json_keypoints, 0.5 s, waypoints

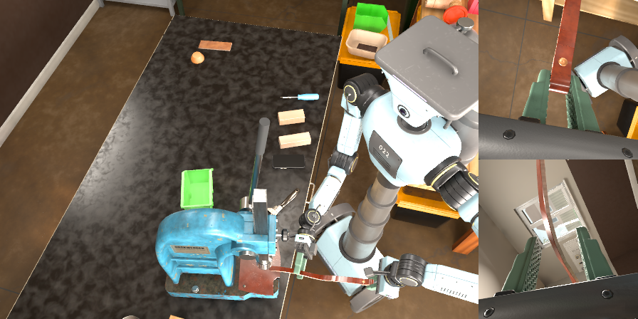R 508 128 128, 71 71 -1, -19 18 -97, 40. L 344 292 219, 22 -23 -95, -71 -70 1, 19. Camera 797 441 1537, -20 -50 -84, -87 48 -8
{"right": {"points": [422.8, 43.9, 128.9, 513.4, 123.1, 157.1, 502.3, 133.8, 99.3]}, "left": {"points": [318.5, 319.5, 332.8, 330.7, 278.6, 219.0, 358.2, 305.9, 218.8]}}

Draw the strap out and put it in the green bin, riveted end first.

{"right": {"points": [431.5, 52.3, 129.3, 518.4, 135.3, 137.7, 514.6, 138.8, 118.4]}, "left": {"points": [318.2, 319.7, 332.6, 337.1, 285.4, 218.7, 351.3, 299.4, 218.6]}}
